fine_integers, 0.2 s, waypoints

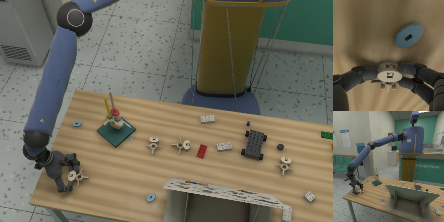R 787 -699 12, -1 34 -94, -100 -1 0, 40, tips 0 -32 158, 15 31 160, -15 31 160. Base. Camera 1377 -249 1415, -56 -5 -83, -6 100 -1
78734,-69926,1182,-20390,20294,3632,4005,0,-3155,15836,1517,3113,16012,-1517,3086,15986,0,0,0

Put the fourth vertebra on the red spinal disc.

78762,-69928,1202,-20388,20293,3625,2400,0,-2551,15582,1517,2629,15817,-1517,2620,15837,-2,0,1
